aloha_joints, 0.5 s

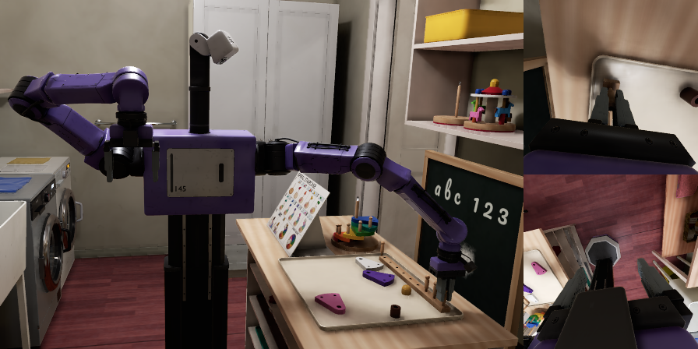R joints 151 47 61 114 -10 -114 95, 386 -175 1259, 0 0 -100, 0 -100 0, 94. L joints 104 51 -38 58 52 -56 112, 292 743 852, 0 0 -100, 0 -100 0, 14. Torso joints 831. Base. Camera 1527 -78 1505, -96 18 -21, 18 98 3
[1.822, 0.888, -0.663, 1.015, 0.903, -0.981, 1.962, 0.15, 2.638, 0.829, 1.060, 1.988, -0.170, -1.996, 1.654, 1.00, 0.831, 0.000, 0.000, 0.000]

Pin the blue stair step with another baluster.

[2.049, 0.846, -0.860, 1.130, 0.892, -1.041, 1.945, 0.00, 2.639, 0.830, 1.060, 1.989, -0.170, -1.997, 1.655, 1.00, 0.831, 0.000, 0.000, 0.000]
